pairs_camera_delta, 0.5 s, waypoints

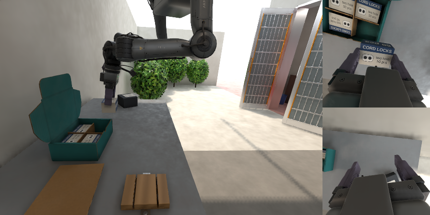R -364 -254 970, -53 85 8, -37 -31 87, 94. L -232 -37 680, -18 94 30, -15 -33 93, 83. Base. Camera 362, 5 -95 -32

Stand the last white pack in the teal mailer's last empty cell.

R: position x=+0 y=+0 z=+0 | L: position x=-38 y=+43 z=-45 rotation rx=-0.3 ry=+4.8 rz=+1.5 grip=-2
